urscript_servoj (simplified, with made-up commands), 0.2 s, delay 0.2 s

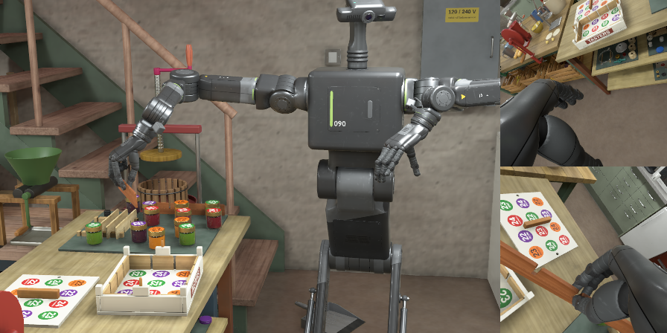R joints -29 96 22 97 59 -68 75, 418 -601 246, 0 0 -100, 56 -83 0, 0, tips 15 39 124, 24 53 126, 6 54 125, -10 43 56, -22 41 51. L joints 109 65 -104 133 89 -51 15, 346 147 292, 0 0 -100, -57 82 0, 96, tips 15 12 123, 21 -106 124, 4 -106 125, -13 -107 122, -28 -104 102. Torso joints 374. Base. Camera 2153 227 740, -94 -25 -23, -25 97 -2
right: servoj([-0.5058, 1.6793, 0.3767, 1.6852, 1.0227, -1.1924, 1.3039])
right: rq_move(255)
right: set_thumb([0.015, 0.039, 0.124])
right: set_index([0.024, 0.053, 0.126])
right: set_middle([0.006, 0.054, 0.125])
right: set_ring([-0.010, 0.043, 0.056])
right: set_little([-0.022, 0.041, 0.051])
left: servoj([1.9029, 1.1338, -1.8205, 2.3151, 1.5544, -0.8841, 0.2555])
left: rq_move(0)
left: set_thumb([0.015, 0.012, 0.123])
left: set_index([0.021, -0.106, 0.124])
left: set_middle([0.004, -0.106, 0.125])
left: set_ring([-0.013, -0.107, 0.122])
left: set_little([-0.028, -0.104, 0.102])
set_torso([0.374])
set_base([0.000, 0.000, 0.0000])

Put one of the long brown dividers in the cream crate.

right: servoj([-0.3499, 1.3424, 0.4598, 1.7807, 0.8682, -1.3116, 0.9392])
right: set_thumb([0.017, 0.055, 0.118])
right: set_index([0.022, 0.044, 0.122])
right: set_middle([0.005, 0.046, 0.121])
right: set_little([-0.021, 0.041, 0.051])
left: servoj([1.9014, 1.1335, -1.8220, 2.3154, 1.5505, -0.8830, 0.2566])
